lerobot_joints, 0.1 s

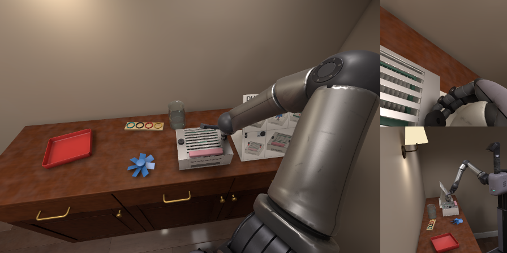R joints 160 42 -21 119 62 38 -59, 413 -423 958, 1 0 -100, 54 -84 0, 18, tips 13 23 104, 20 53 105, 5 54 105, -9 35 47. Torso joints 811. Base. Head -33 46. Camera 116 -48 1486, 58 -38 -72, -55 -83 0
{"j1.pos": 159.6, "j2.pos": 42.0, "j3.pos": -20.7, "j4.pos": 119.0, "j5.pos": 61.6, "j6.pos": 37.8, "j7.pos": -59.0, "grip.pos": 23, "thumb_x.pos": 12.8, "thumb_y.pos": 22.6, "thumb_z.pos": 104.5, "index_x.pos": 19.6, "index_y.pos": 52.8, "index_z.pos": 105.2, "middle_x.pos": 4.6, "middle_y.pos": 54.1, "middle_z.pos": 104.7, "ring_x.pos": -8.7, "ring_y.pos": 35.2, "ring_z.pos": 47.4, "t1.pos": 811.4, "forward.pos": 0.0, "left.pos": 0.0, "turn_left.pos": 0.0, "pan.pos": -33.5, "tilt.pos": 45.7}

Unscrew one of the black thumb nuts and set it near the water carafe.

{"j1.pos": 165.3, "j2.pos": 41.9, "j3.pos": -31.6, "j4.pos": 118.8, "j5.pos": 40.0, "j6.pos": 16.1, "j7.pos": -66.6, "grip.pos": 4, "thumb_x.pos": 13.7, "thumb_y.pos": 40.4, "thumb_z.pos": 99.2, "index_x.pos": 18.8, "index_y.pos": 43.5, "index_z.pos": 102.4, "middle_x.pos": 5.3, "middle_y.pos": 47.3, "middle_z.pos": 102.1, "ring_x.pos": -8.7, "ring_y.pos": 35.3, "ring_z.pos": 47.1, "t1.pos": 811.0, "forward.pos": 0.0, "left.pos": 0.0, "turn_left.pos": 0.0, "pan.pos": -33.5, "tilt.pos": 45.7}
